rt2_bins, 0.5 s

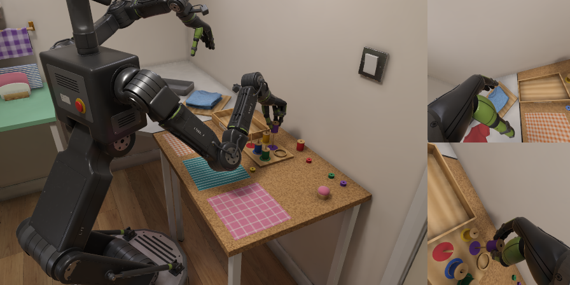R 519 -385 118, -4 -26 -96, 99 -11 -1, 22, tips 15 28 125, 23 64 125, 6 66 126, -10 42 56, -22 42 51. L 480 -63 366, 0 0 -100, -100 0 0, 96, tips 15 12 123, 21 -106 124, 4 -106 125, -13 -107 122, -28 -104 102. Base. Camera -513 -910 731, 66 53 -52, 62 -78 -1

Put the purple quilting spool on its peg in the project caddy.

0 126 128 125 125 130 128 236 128 128 128 128 128 128 128 128 128 128 128 128 128 128 128 128 128 128 128 128 128 0 128 128 128 128 128 128 128 128 128 128 128 128 128 128 128 128 128 128
